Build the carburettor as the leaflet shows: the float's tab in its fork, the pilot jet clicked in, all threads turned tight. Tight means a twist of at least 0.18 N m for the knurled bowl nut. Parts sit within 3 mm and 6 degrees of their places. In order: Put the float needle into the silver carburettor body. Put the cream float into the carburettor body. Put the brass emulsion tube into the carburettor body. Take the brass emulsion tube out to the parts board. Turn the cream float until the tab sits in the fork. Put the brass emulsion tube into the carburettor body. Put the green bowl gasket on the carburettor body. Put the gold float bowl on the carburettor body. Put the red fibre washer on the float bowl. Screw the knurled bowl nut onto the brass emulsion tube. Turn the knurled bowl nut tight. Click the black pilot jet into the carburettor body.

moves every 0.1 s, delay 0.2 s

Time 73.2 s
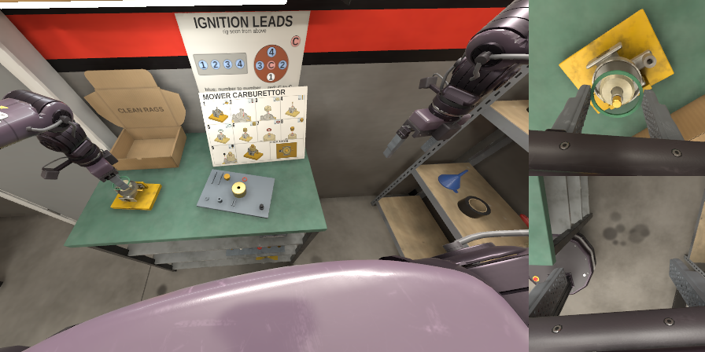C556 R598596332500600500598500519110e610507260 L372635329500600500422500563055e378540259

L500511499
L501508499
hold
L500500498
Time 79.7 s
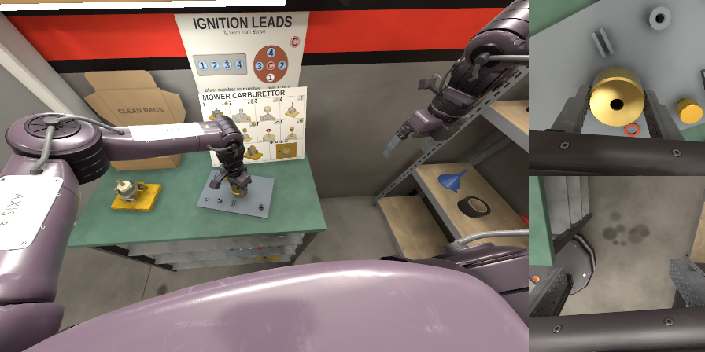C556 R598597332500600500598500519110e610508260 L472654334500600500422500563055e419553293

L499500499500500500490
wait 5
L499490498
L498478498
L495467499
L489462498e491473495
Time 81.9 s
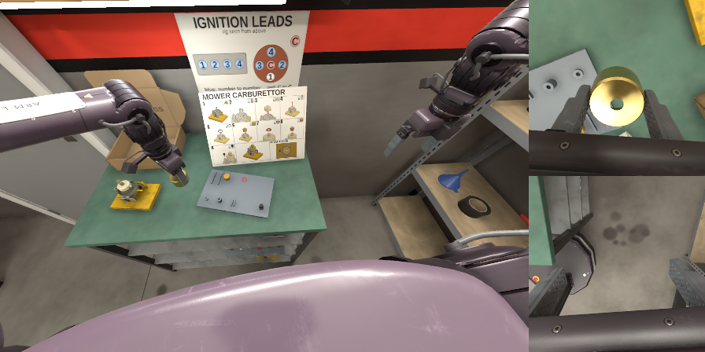C556 R598596332500600500598500519110e610507260 L421629331501600500419500559055e387535269

L448490496500498501500e492496487
L449490497e495494490
L452493497
L456496496500499500500
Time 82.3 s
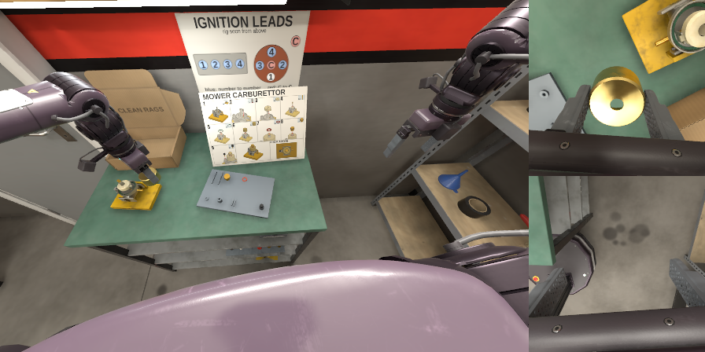C556 R598596332500600500598500519110e610507260 L398625330501600500418500557055e381534261

L462498496
L468500497
L476501498
L485500498
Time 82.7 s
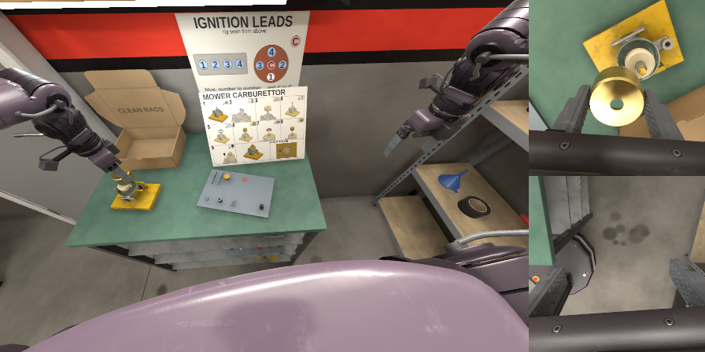C556 R598596332500600500598500519110e610507260 L377623329501600500417501556055e378534257

L494499498
hold
L500499499
hold
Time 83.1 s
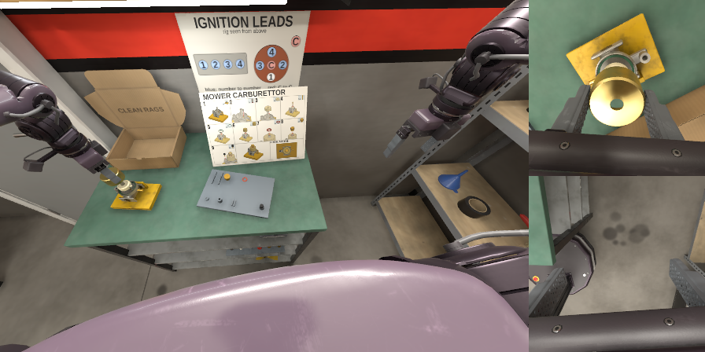C556 R598596332500600500598500519110e610507260 L371623329501600500417500556055e378535257

hold
L501501499
L502502500
L502506500
L501510499
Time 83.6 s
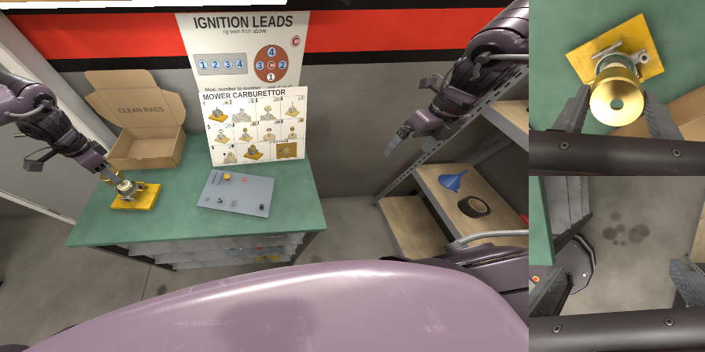C556 R598596332500600500598500519110e610507260 L371623329500600500417500556055e378535257

L500513499
L500515499
L500515499
L500514499
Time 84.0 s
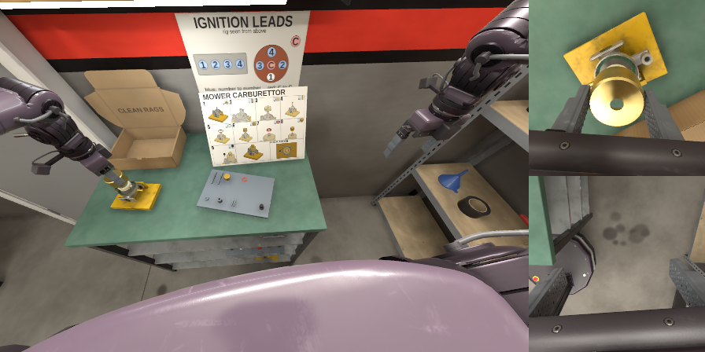C556 R598596332500600500598500519110e610507260 L371628329500600500417500556055e378537258

L500514499
L500512498
L500509499
L500507499
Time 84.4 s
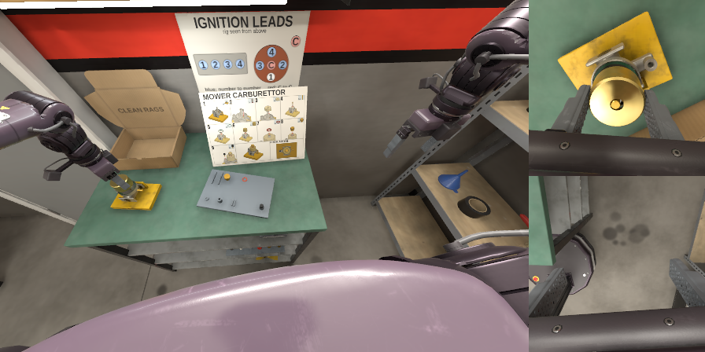C556 R598596332500600500598500519110e610507260 L371635329500600500417500556055e378540259

hold
hold
hold
hold
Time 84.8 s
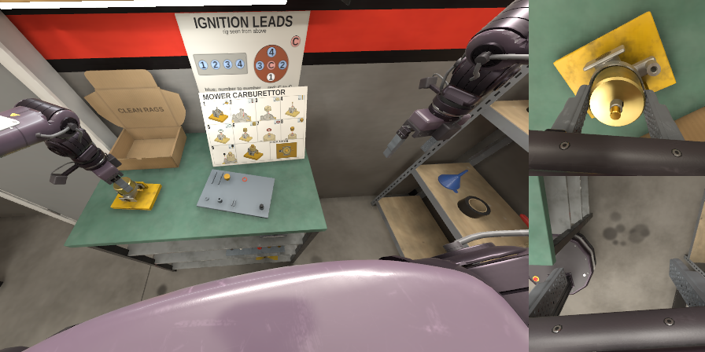C556 R598596332500600500598500519110e610507260 L371638329500600500417500556055e378541259

L501499499
hold
hold
L501499498500500500511
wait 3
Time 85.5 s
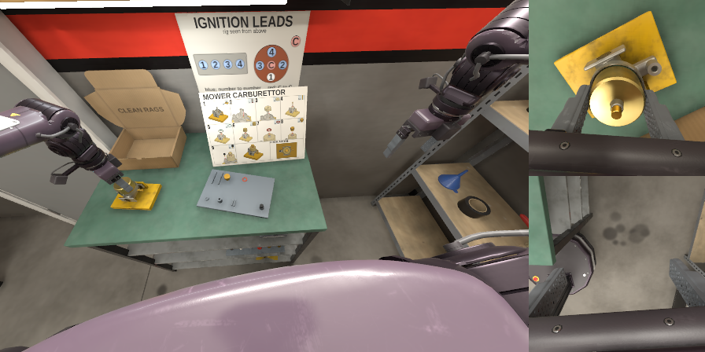C556 R598596332500600500598500519110e610507260 L372638329500600500417500556055e378541259

hold
hold
hold
L500500499
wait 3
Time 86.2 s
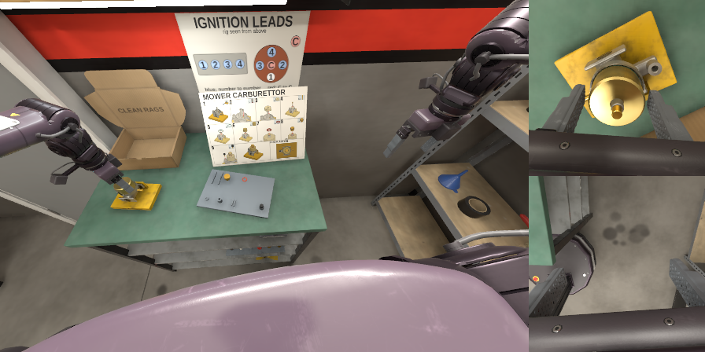C556 R598596332500600500598500519110e610507260 L372638329500600500417500556066e378541259

L500489499
L501477499
L507467500
L516465501500499500467
L532477504500498500500
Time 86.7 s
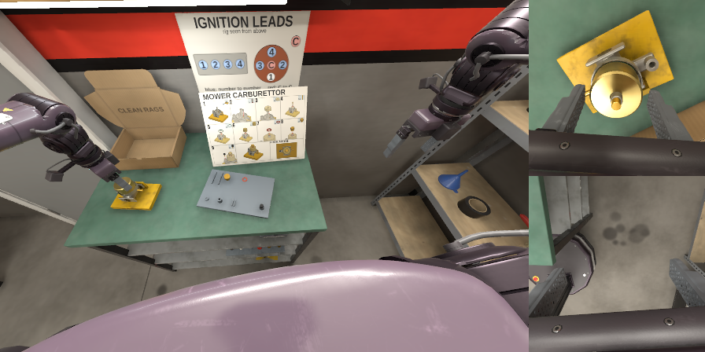C556 R598596332500600500598500519110e610507260 L372633329500600500417500556066e378539258

L547493507e511493515
L553504510499498500500
L553508510500497500500
L553511508500497500500
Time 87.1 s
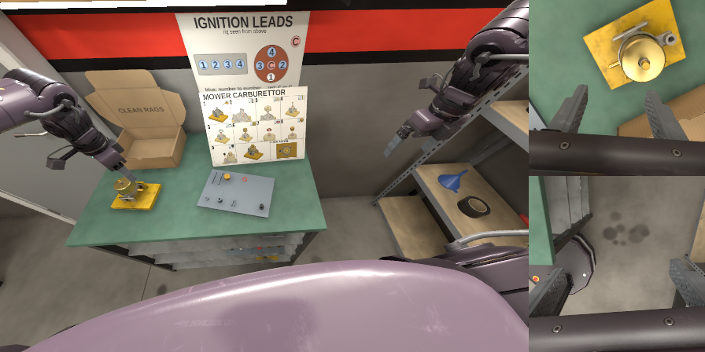C556 R598596333500600500598500519110e610508260 L385624332500600500416500554053e380535260

L553512508500498500500
L552513508500498500500
L552513508501497499500e524506526
L552513509501497499500
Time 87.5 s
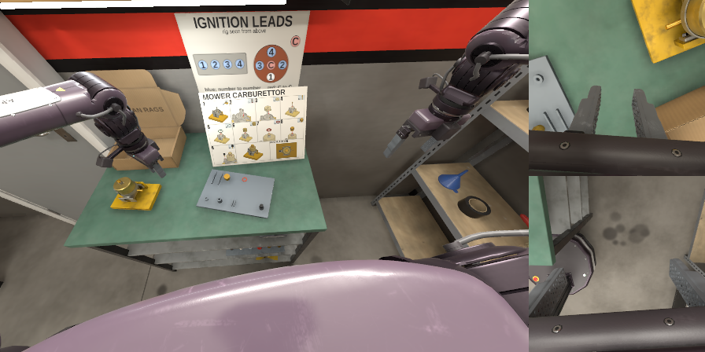C556 R598596332500600500598500519110e610507260 L408629336499600500414500551033e386537269

L552513509500498500500
L552513509500498500500
L552513509500498499500
L551513508501497499500e536511522
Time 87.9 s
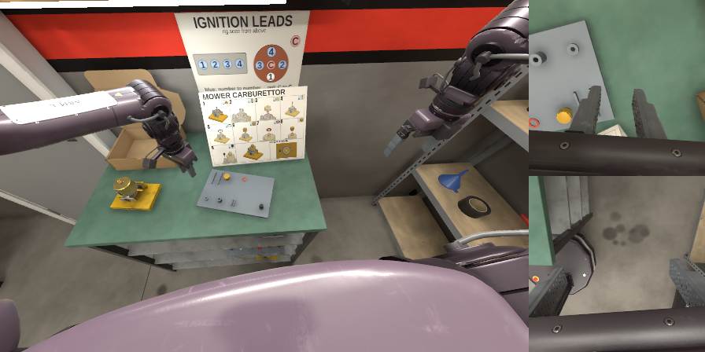C556 R598596332500600500598500519110e610507260 L431634341499600500412500547033e397540280

L551512508501497500500e541511521
L549512508500498500500e544511519
L547512508500498500500
L540509507501498500500
